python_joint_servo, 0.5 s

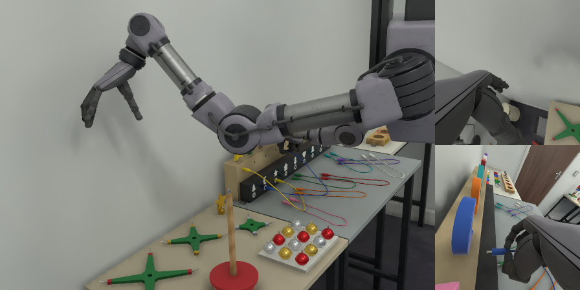R joints 23 23 63 -14 -100 127, 454 -586 112, 17 -14 -97, -72 -70 -3, 0, tips 14 37 108, 21 52 109, 5 45 63, -12 43 55, -28 40 51. L joints 69 2 73 158 109 -166, 694 237 497, -6 9 -99, -86 -51 1, 96, tips 15 12 123, 26 -105 124, 5 -106 125, -16 -106 122, -40 -102 103. Torso joints 519. Base. Camera 62 1173 806, 35 -88 -34, -94 -34 -6
right.servo_j([0.402, 0.409, 1.107, -0.246, -1.743, 2.223])
right.gripper.move(0.000)
right.move_thumb(0.014, 0.037, 0.108)
right.move_index(0.021, 0.052, 0.109)
right.move_middle(0.005, 0.045, 0.063)
right.move_ring(-0.012, 0.043, 0.055)
right.move_little(-0.028, 0.040, 0.051)
left.servo_j([1.203, 0.029, 1.267, 2.753, 1.906, -2.898])
left.gripper.move(0.096)
left.move_thumb(0.015, 0.012, 0.123)
left.move_index(0.026, -0.105, 0.124)
left.move_middle(0.005, -0.106, 0.125)
left.move_ring(-0.016, -0.106, 0.122)
left.move_little(-0.040, -0.102, 0.103)
torso.move(0.519)
base.move(0.000, 0.000, 0.000)

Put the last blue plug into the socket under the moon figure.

right.servo_j([0.366, 0.415, 1.152, -0.240, -1.682, 2.272])
right.move_thumb(0.016, 0.042, 0.105)
right.move_index(0.020, 0.047, 0.106)
right.move_ring(-0.012, 0.043, 0.056)
right.move_little(-0.027, 0.040, 0.051)
base.move(0.000, 0.000, 0.001)
